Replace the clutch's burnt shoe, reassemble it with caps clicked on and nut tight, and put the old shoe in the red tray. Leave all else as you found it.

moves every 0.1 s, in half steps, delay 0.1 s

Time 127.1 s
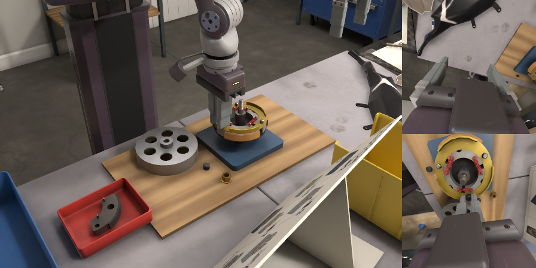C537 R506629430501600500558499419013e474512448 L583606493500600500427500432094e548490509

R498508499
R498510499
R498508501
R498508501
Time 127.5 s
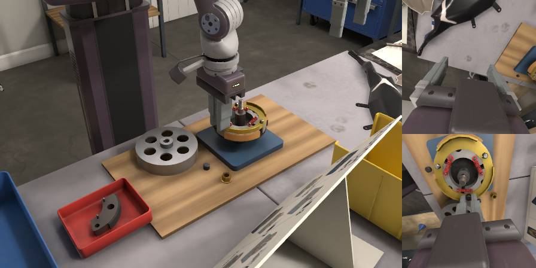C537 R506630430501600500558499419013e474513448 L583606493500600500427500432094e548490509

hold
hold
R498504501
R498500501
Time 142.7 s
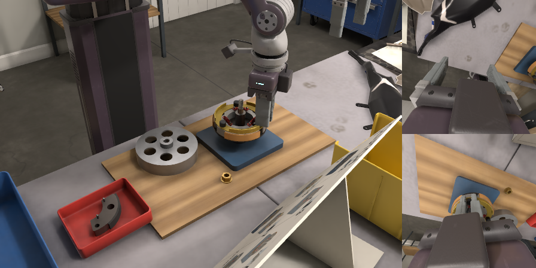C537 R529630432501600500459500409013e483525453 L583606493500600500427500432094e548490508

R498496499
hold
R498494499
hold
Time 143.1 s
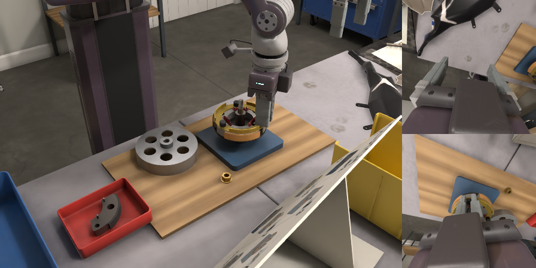C537 R529630432501600500459500409013e483524453 L583606492500600500427500432094e548490509

hold
R498494499500500500510
R498494499500500500508
hold
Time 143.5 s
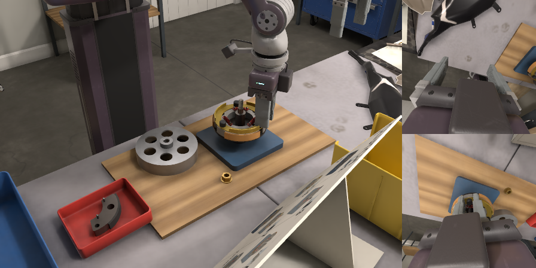C537 R529629432501600500459500409022e483524453 L583606493500600500427500432094e548490509

hold
R498492501
R498478501
R492460500500500500519
R482448499
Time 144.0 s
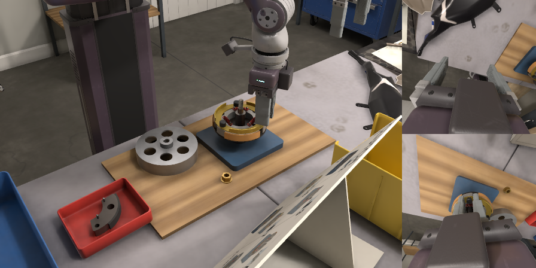C537 R529627432501600500459500409021e483522453 L583606492500600500427500432094e548490509

R461450497
R439462495
R419478494
R405496492
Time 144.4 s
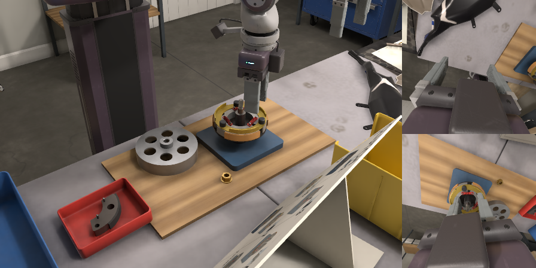C537 R522618431502600499459500409040e478510453 L583606493500600500427500432094e548490509

R398512492
R396522491
R398530492
R403538491
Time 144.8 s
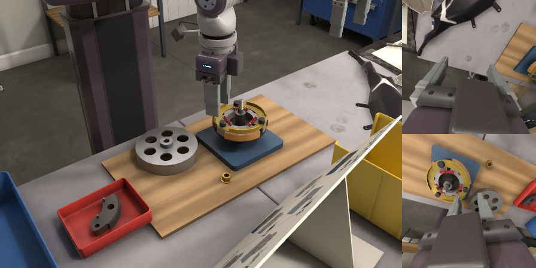C537 R502620429502600500459500409040e470503449 L583606493500600500427500432094e548490509

R409542493
R417546493
R435544496
R457536498
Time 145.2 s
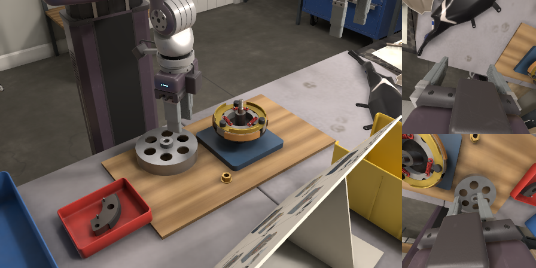C537 R483629427501600500459500409040e464506443 L583606493500600500427500432094e548490509

R477522500
R490510499
hold
hold
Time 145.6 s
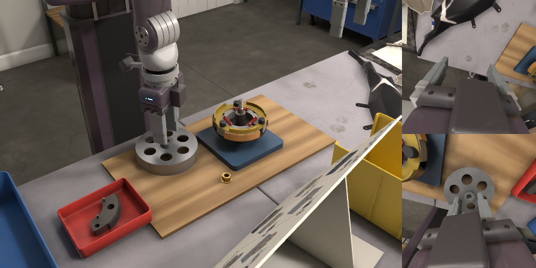C537 R478634427501600500459500409040e463510440 L583606492500600500427500432094e548490509

hold
R499508502
R499520502
R498524501
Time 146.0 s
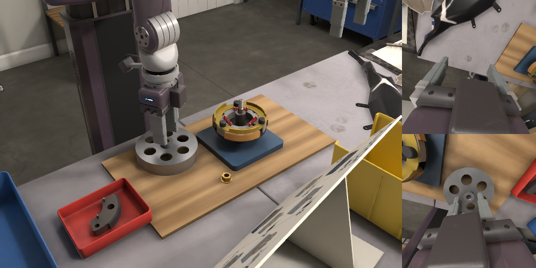C537 R478635427501600499459500409040e463511440 L583606493500600500427500432094e548490509

R496522501
R498514501
R498504501
hold
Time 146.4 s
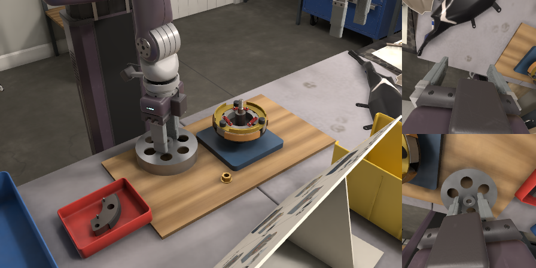C537 R478640427501600500459500409040e464515439 L583606492500600500427500432094e548490509

R498498501498500499460
hold
hold
hold
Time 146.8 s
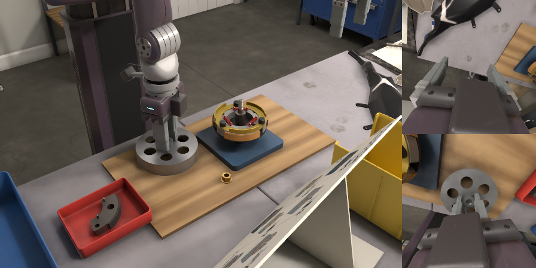C537 R478640427501600499459499409027e464515439 L583606493500600500427500432094e548490509

R498498499
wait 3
R498486499
R500470500500498500500
R504446501500494500500
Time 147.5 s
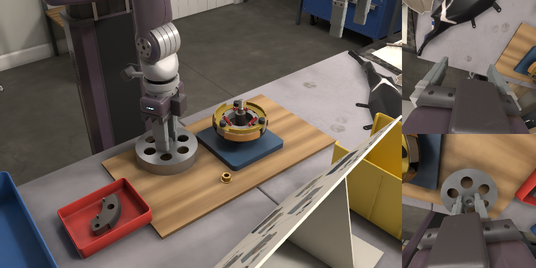C537 R478639427501600499459499409027e464515439 L583606492500600500427500432094e548490509

R510422503500488500500
R521410508500474500500
R537406510500458500500
R554414513500440500500
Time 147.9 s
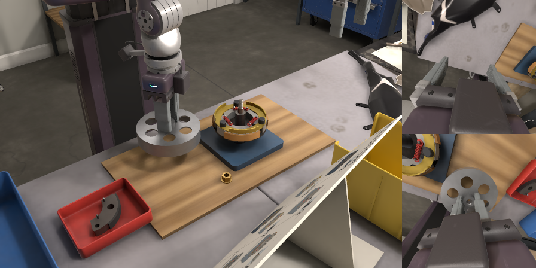C537 R480625428501600499469499405027e462502443 L583606492500600500427500432094e548490509

R568426517500424500500
R578442520500410500500
R583458522500404500500
R587476525500400500500
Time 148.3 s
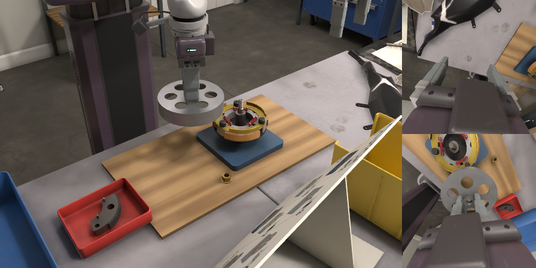C537 R493610431500600499522499402027e464493451 L583606492500600500427500432094e548490509

R585492524501402498500
R577512522499412498500
R564526518499428498500
R540532511499452498500
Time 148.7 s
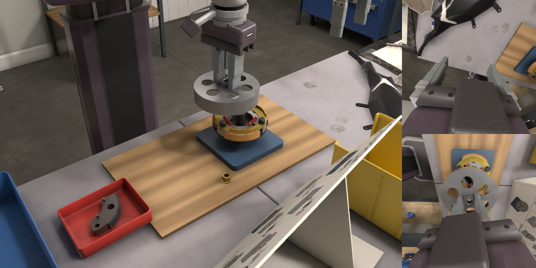C537 R511609436500600499579500439027e472498456 L583606492500600500427500432094e548490509

R519528507501476498500
R505514504
hold
R498496499
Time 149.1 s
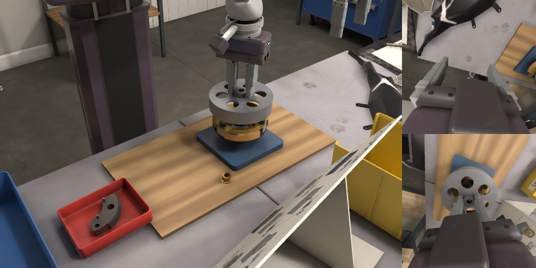C537 R517615438501600500591499459027e476504456 L583606492500600500427500432094e548489509

hold
hold
R498500501
R498508501500498500500
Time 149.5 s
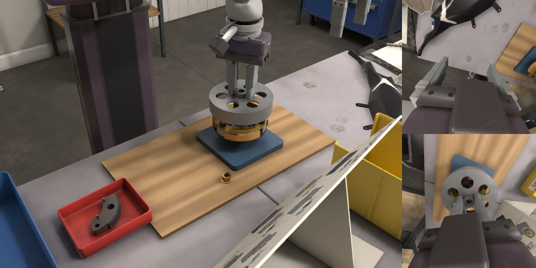C537 R517616438501600499591499459027e476505456 L583606493500600500427500432094e548490509

R498512501
R498510501
R496504501
R498498501
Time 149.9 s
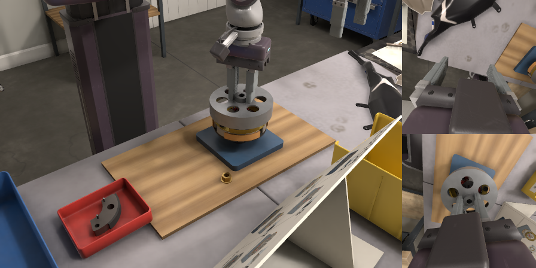C537 R517619438501600500591499460027e477507456 L583606492500600500427500432094e548490509

hold
hold
R496502501
R496512501
R498518501
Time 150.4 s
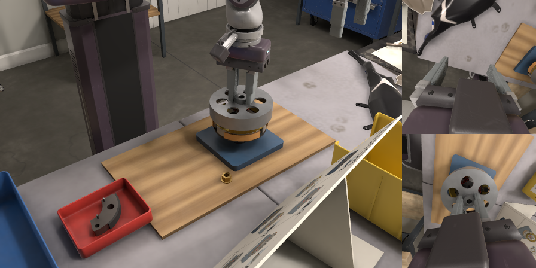C537 R517620438501600500591499460027e477508456 L583606493500600500427500432094e548490509

R498520499
R498518499
R496516501
R498506501
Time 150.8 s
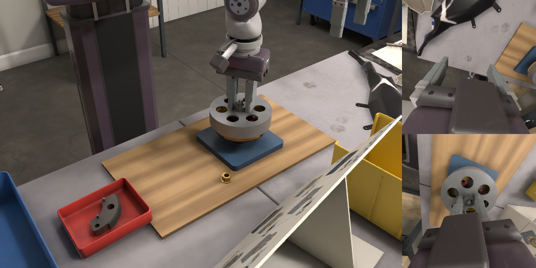C537 R517625438501600500591499460027e479512455 L583606492500600500427500432094e548490509

hold
hold
hold
R498504501501500498513
hold
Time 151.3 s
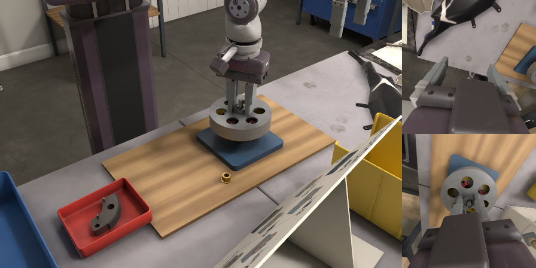C537 R517626438501600500591499460027e479513455 L583606492500600500427500432094e548490509

hold
hold
R498490501
R498474501
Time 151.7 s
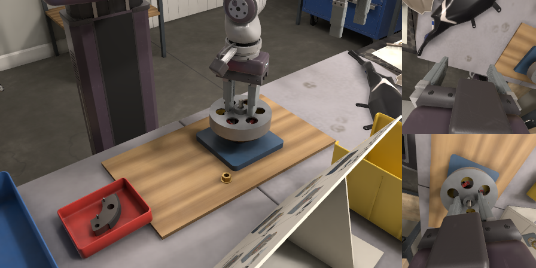C537 R517626438501600500591499460040e479513455 L583606493500600500427500432094e548490509

R497458497
R494448492
R491452474500500500488
R483466449
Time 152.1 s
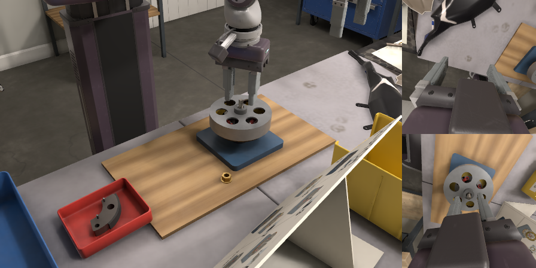C537 R517617437502600500591498460039e477507455 L583606493500600500427500432094e548490509

R478490425
R474514409
R472540409
R473562418498500501500
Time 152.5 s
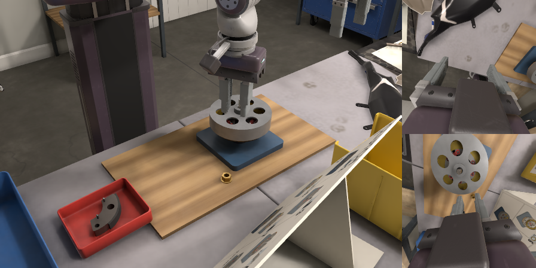C537 R512617420501600500591499460028e473507447 L583606492500600500427500432094e548490509

R478578438
R485590458
R491582474
R494562490
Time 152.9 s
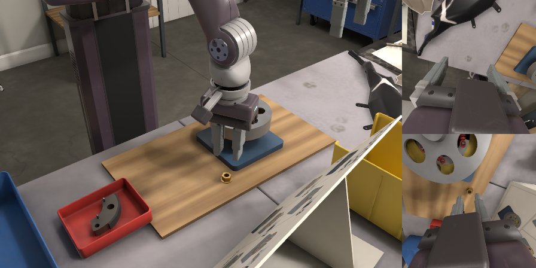C537 R509634408500600500592500460028e472523437 L583606492500600500427500432094e548490509

R496536499
R498514501
hold
hold
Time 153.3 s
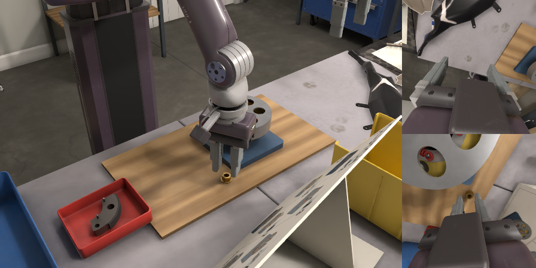C537 R508641407501600499591499460028e473531436 L583606493500600500427500432094e548490509

R499510502
R499520502
R498524499
R498522499
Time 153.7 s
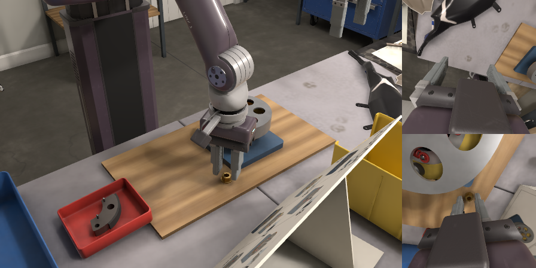C537 R509644407501600499591499460028e473533436 L583606493500600500427500432094e548490509

R498514501
hold
hold
R496498501500498500472
